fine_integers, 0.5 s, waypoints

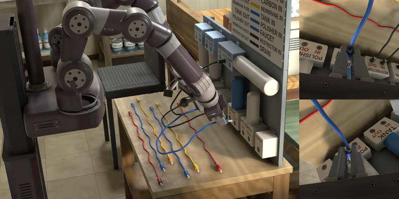R 539 -142 147, 46 34 -82, 17 88 45, 12. L 501 -26 154, 41 7 -91, -15 99 0, 12. Base. Camera 7 -1563 903, 18 90 -40, 97 -22 -6
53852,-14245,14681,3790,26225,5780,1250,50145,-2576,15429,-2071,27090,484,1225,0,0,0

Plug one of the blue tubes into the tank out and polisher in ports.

57861,-11197,8211,1597,26402,7242,0,57253,-3224,8117,50,27018,-7,0,-7,-3,1
